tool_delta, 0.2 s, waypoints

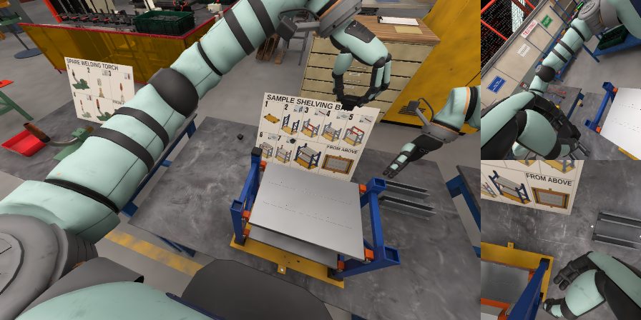R 394 400 275, -75 37 -54, 33 93 17, 24, tips 13 21 105, 18 58 105, 4 58 105. L 196 183 287, 16 99 -5, -76 16 64, 21, tips 13 -22 104, 18 -56 105, 3 -56 105. Base. Head 19 46. Camera 1393, -3 78 63, 100 3 0

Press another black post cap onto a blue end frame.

R500500500500499500500t500500499i500500500m500501499 L489411535499496478485t501486496i499508497m500506498 B500500499 E499500
